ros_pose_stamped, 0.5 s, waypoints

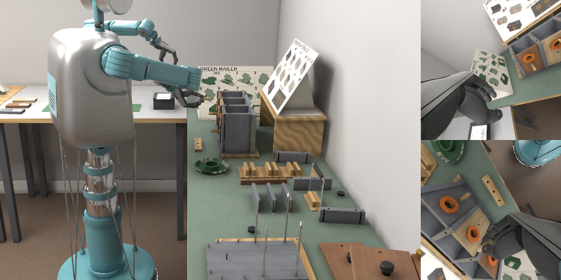R 500 27 204, 98 -19 -7, -6 3 -100, 4, tips 15 35 124, 24 54 126, 6 56 125. L 459 310 302, 0 0 -100, -100 0 0, 29, tips 15 -25 124, 24 -68 125, 6 -69 125. Base. Camera -421 -1787 788, 44 82 -36, 88 -47 2
right_pose: {position: {x: 0.4996, y: 0.0269, z: 0.2044}, orientation: {x: -0.462, y: 0.566, z: -0.522, w: 0.440}}
right_gripper: {position: 0.0044}
right_thumb: {thumb_x: 0.0145, thumb_y: 0.0354, thumb_z: 0.1243}
right_index: {index_x: 0.0241, index_y: 0.0537, index_z: 0.1263}
right_middle: {middle_x: 0.0061, middle_y: 0.0558, middle_z: 0.1254}
left_pose: {position: {x: 0.4593, y: 0.3097, z: 0.3016}, orientation: {x: -0.707, y: 0.707, z: 0.000, w: 0.003}}
left_gripper: {position: 0.0285}
left_thumb: {thumb_x: 0.0152, thumb_y: -0.0248, thumb_z: 0.1243}
left_index: {index_x: 0.0235, index_y: -0.0680, index_z: 0.1253}
left_middle: {middle_x: 0.0060, middle_y: -0.0687, middle_z: 0.1250}
base: {forward: 0.0000, left: 0.0000, turn_left: 0.000}

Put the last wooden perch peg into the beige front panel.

right_pose: {position: {x: 0.5008, y: 0.0255, z: 0.1741}, orientation: {x: -0.380, y: 0.609, z: -0.514, w: 0.470}}
right_gripper: {position: 0.0000}
right_thumb: {thumb_x: 0.0185, thumb_y: 0.0494, thumb_z: 0.1193}
right_index: {index_x: 0.0218, index_y: 0.0452, index_z: 0.1232}
right_middle: {middle_x: 0.0061, middle_y: 0.0493, middle_z: 0.1226}
left_pose: {position: {x: 0.4594, y: 0.3095, z: 0.3016}, orientation: {x: -0.708, y: 0.706, z: 0.000, w: 0.002}}
left_gripper: {position: 0.0284}
left_thumb: {thumb_x: 0.0149, thumb_y: -0.0244, thumb_z: 0.1243}
left_middle: {middle_x: 0.0060, middle_y: -0.0692, middle_z: 0.1254}
base: {forward: 0.0001, left: -0.0001, turn_left: 0.000}
